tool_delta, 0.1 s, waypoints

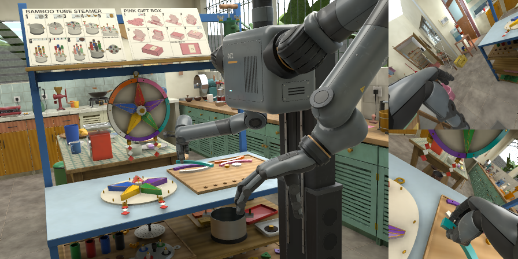R -95 458 1715, 0 100 0, -11 0 99, 14, tips 17 32 123, 25 62 125, 6 62 124, -14 42 56. L 134 298 694, -20 98 2, 98 20 -9, 96, tips 17 13 122, 29 -106 123, 6 -107 125, -18 -107 121. Base. Camera 1381, -1 18 98, 100 7 0

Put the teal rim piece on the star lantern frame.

R510489500500500526486t502519493i499491497m500491496r500499501 L500500500499500500500 B500500499
